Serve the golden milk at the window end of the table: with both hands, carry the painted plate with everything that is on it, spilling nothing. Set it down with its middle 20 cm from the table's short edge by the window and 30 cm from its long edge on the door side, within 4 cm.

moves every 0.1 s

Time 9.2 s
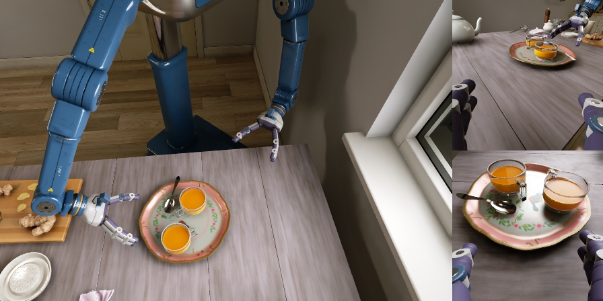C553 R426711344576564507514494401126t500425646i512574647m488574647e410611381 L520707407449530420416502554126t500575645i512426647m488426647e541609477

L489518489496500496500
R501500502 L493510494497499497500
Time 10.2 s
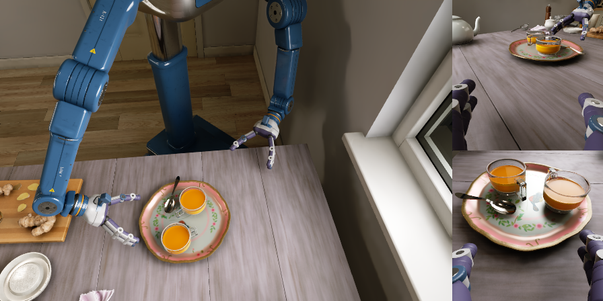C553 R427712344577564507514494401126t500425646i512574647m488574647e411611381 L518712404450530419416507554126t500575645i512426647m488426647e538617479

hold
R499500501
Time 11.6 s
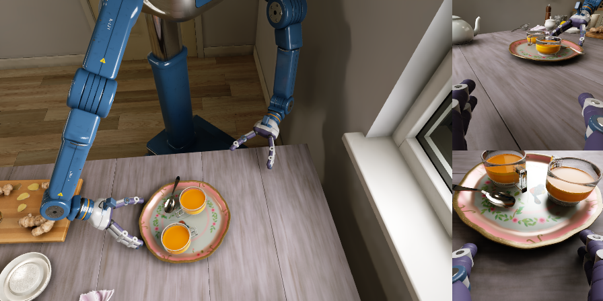C553 R428718344576565507514495401126t500425646i512574647m488574647e413620384 L518712404450530419416507554126t500575645i512426647m488426647e538617479

R500503502
R500502503
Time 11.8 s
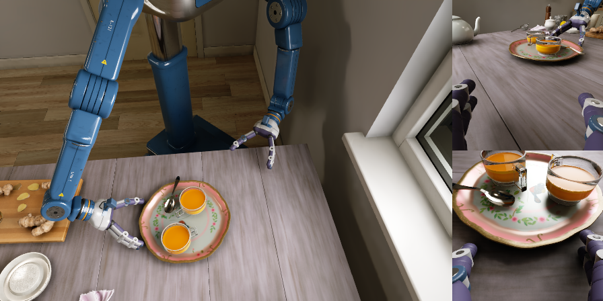C553 R428719344576564507514495401126t500425646i512574647m488574647e413621385 L518712404450530419416507554126t500575645i512426647m488426647e538617479

R500498502
hold
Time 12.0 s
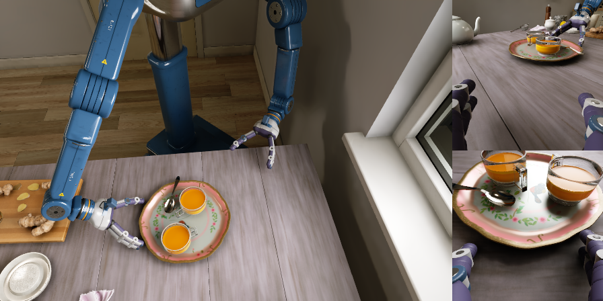C553 R428719344576565507514495401126t500425646i512574647m488575646e413621385 L518712404450530419416507554126t500575645i512426647m488426647e538617479

hold
hold
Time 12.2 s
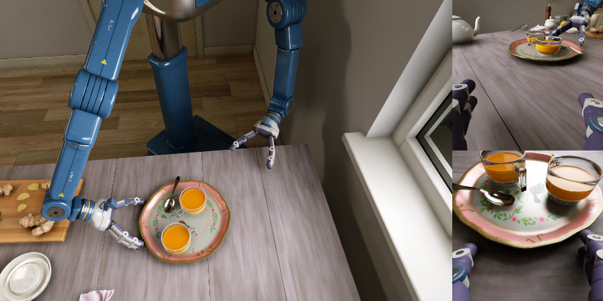C553 R428719344576565507514495401126t500425645i512574647m488574646e413621384 L518712404450530419416507554126t500575645i512426647m488426647e538617479

R499498503
hold
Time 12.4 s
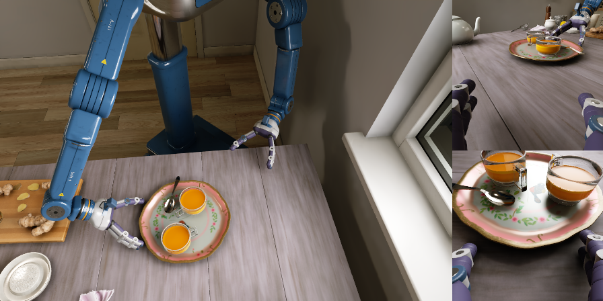C553 R428719344576565507514495401126t500425645i512574647m488574646e413621384 L518712404450530419416507554126t500575645i512426647m488426647e538617479

hold
R502497502 L497498502
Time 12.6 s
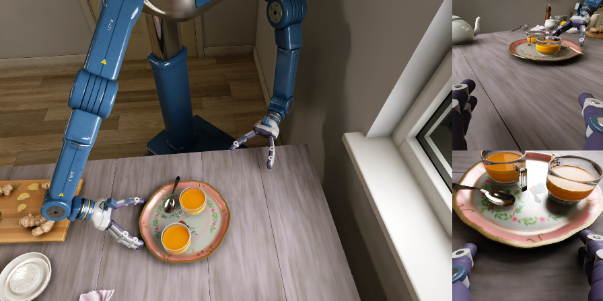C553 R428719344576565507514495401126t500425645i512574647m488574646e413621384 L518712404450530419416507554126t500575645i512426647m488426647e538617479

R505496502 L497500502
R510496503 L497502501
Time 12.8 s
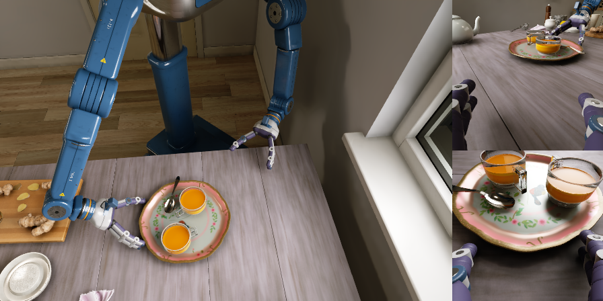C553 R430718344576565507514495401126t500425645i512574647m488574646e414619384 L518713404450530419416507554126t500575645i512426647m488426647e537617479

R513498503 L497503500
R513499503500499500500 L496504500
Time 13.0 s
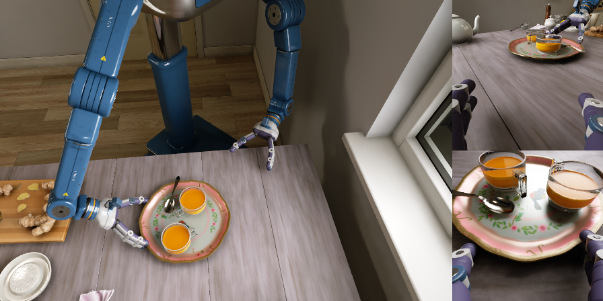C553 R433719344576565507514495401126t500425645i512574647m488574646e415618382 L518714403450530419416507554126t500575645i512426647m488426647e537619479

R512500504500498500500 L496505500
R514499504500496500500 L496504500499500500500
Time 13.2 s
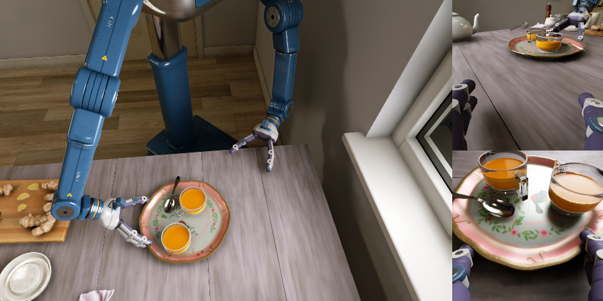C553 R435719345576565509516495401126t500424645i512574647m488575646e416617382 L517716403450530419416507554126t500575645i512426647m488426647e536621480

R519498505500494499500 L495503500
R528497506500492499500 L495501499
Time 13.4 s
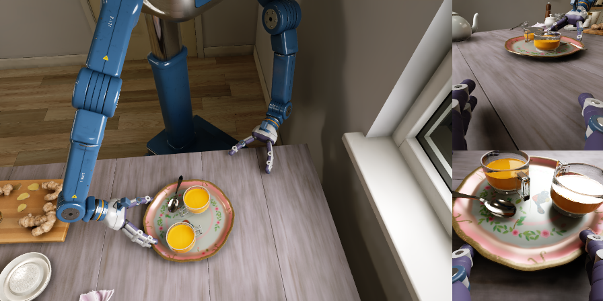C553 R439719346576564512520495402126t500424645i512574647m488576646e418617382 L517717402450529418416507554126t500575645i512426647m488426647e535624481

R534497509500491499500 L495500499
R538497512500489499500m500496502 L495499499
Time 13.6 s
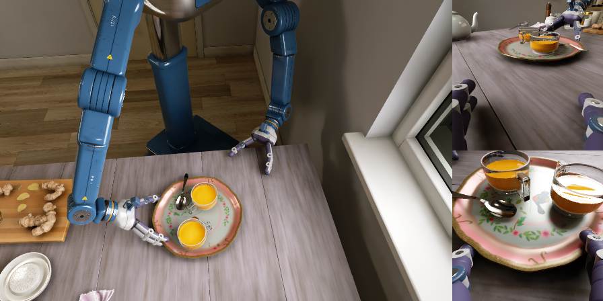C553 R446719347575564517526495404126t500424645i512574647m488577645e421616381 L516718401450529418416507554126t500575645i512426647m488426647e535625482

R538497513500488499500 L495499499
R538497515500488499500m500495502 L494497499
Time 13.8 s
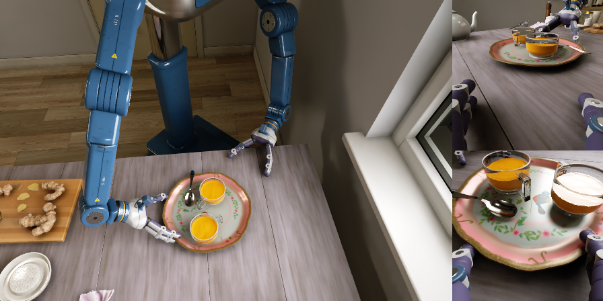C553 R454719349574563523534495406126t500425645i512574647m488577645e425615380 L516719400450529418416507554126t500575645i512426647m488426647e534627482

R537496516500488499500m500494502 L494496499
R532496515500489500500 L494495499
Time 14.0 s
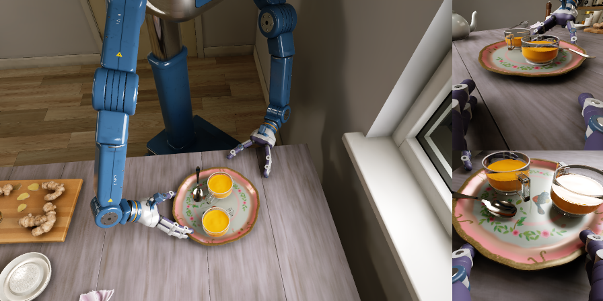C553 R461719353572563529541495409126t500425645i512574647m488575646e430614379 L515719399450529418416507554126t500575645i512426647m488426647e533628483

R526497514499491500500m500494502 L495495500
R518497511499494500500 L494495500
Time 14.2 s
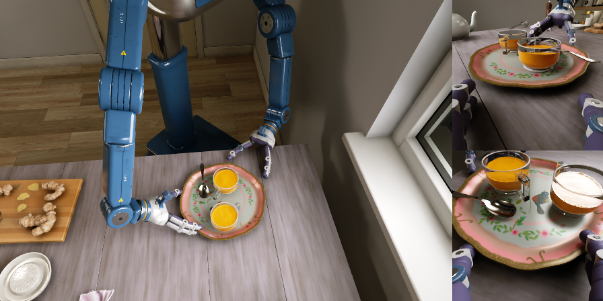C553 R466719355571563533545495411126t500425645i512574647m488574646e433613379 L515719398450529418416507554126t500575645i512426647m488426647e532628483

R513497510500495499500 L494494500
R508497508m500496502 L493494500
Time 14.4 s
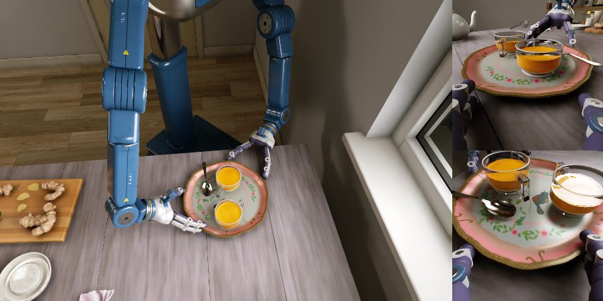C553 R469719356570562535548495412126t500425645i512574647m488574646e435613379 L514719397450529418416507554126t500575645i512426647m488426647e531629483

R506497507 L492494500
R503496506 L493493500
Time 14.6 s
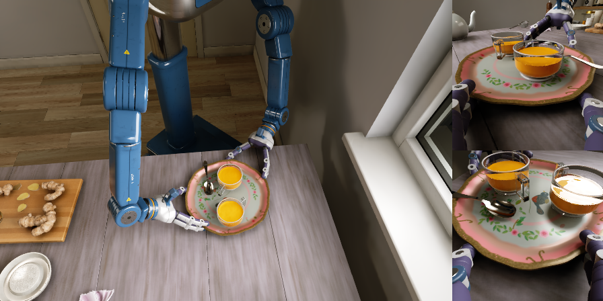C553 R470719357570562535548495412126t500425645i512574647m488574647e436612379 L513719396450529418416507554126t500575645i512426647m488426646e531629483

R502494505 L494491501
R501492505 L494488502
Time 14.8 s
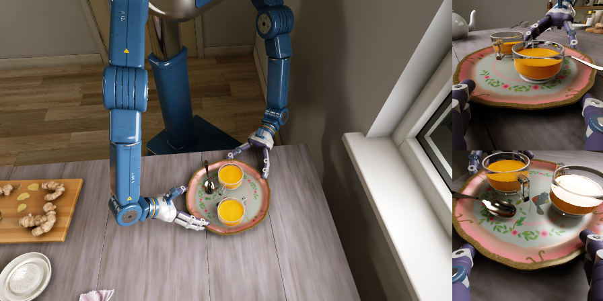C553 R470719357570562535548495412126t500425645i512574647m488574647e436611379 L513719396450530418416507554126t500575645i512426647m488425646e530629482

R501490504 L494486502
R500489503 L494485502m500503501
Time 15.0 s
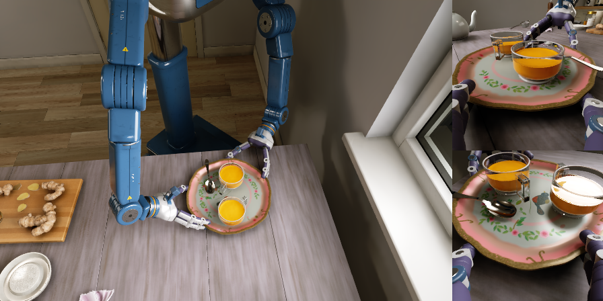C553 R471717357570562535548496412126t500425645i512574647m488574647e436609378 L513718396451530418416506553126t500575645i512426647m488423645e531627481

R499490503 L494486502m500504502
R499492503 L494488502m500505502
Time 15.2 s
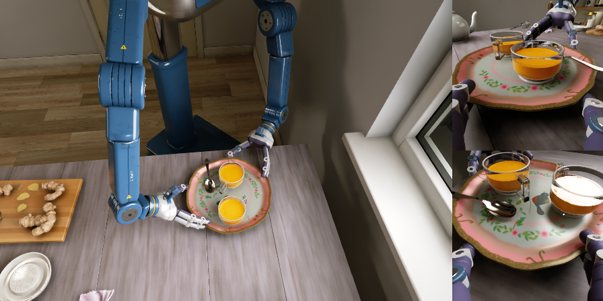C553 R471716358570562535547496412126t500425645i512574647m488574647e435608378 L513717396451530418415506553126t500575645i512426647m488423645e531625480

R499494503t500501500 Lm500506502
Lm500507503
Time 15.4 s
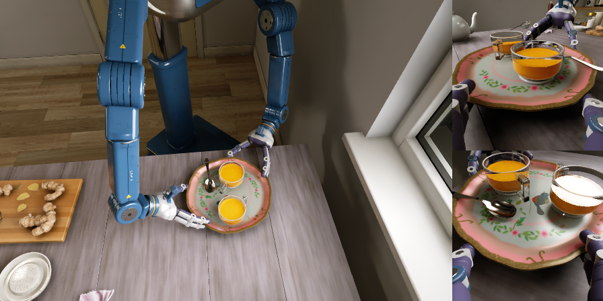C553 R471716357570562535548496412126t500425645i512574647m488574647e435607377 L513716396451530418415506553126t500575645i512426647m488423645e532624480

hold
Lm500507503
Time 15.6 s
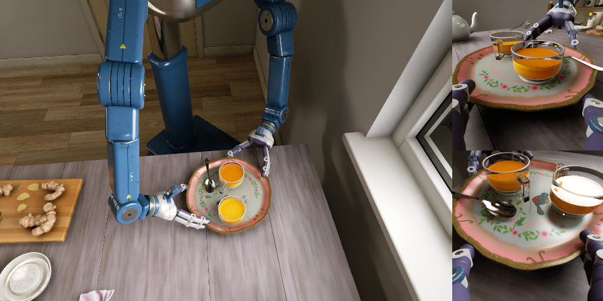C553 R471716357570562535547496412126t500425645i512574647m488574647e435607377 L513717396451530418415506553126t500576645i512426647m488423645e532624480

Lm500508503
hold
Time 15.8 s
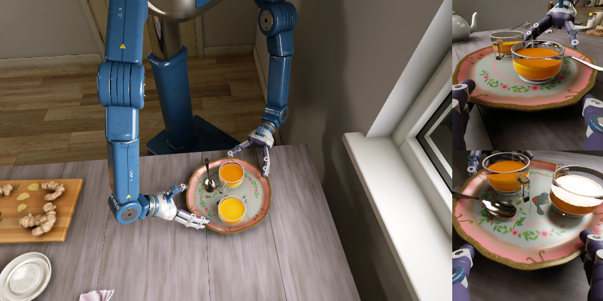C553 R471716357570562535547496412126t500425645i512574647m488574647e435607377 L513716396451530418415506553126t500576645i512426647m488424646e532624480

Lm500509503
Lt500499501
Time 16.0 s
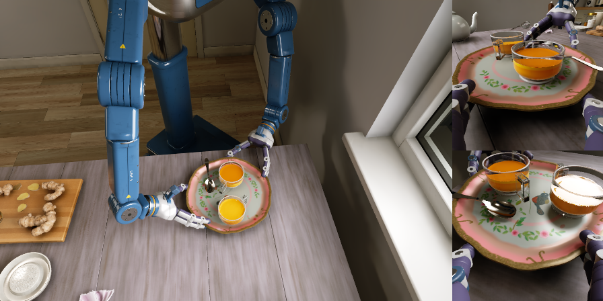C553 R471716357570562535547496412126t500425645i512574647m488574647e435607377 L513717396451530418415506553126t500576645i512426647m488424646e532624480

Rt500501501 L495491502t500498501m500509504
R501494503 L496489502
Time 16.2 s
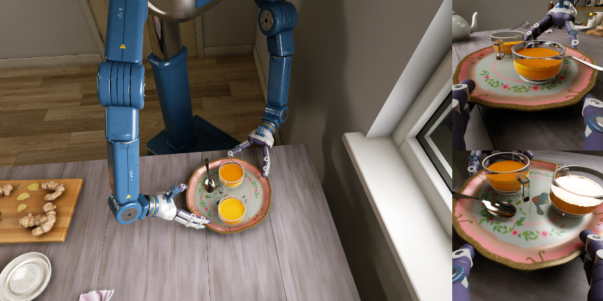C553 R471716357570562535548496412126t500425645i512574647m488574647e435607377 L513716396451530418415506553126t500576645i512426647m488424646e532624480

R504490502m500495501 L499486501m500509504
R508485500 L503482499m500510504
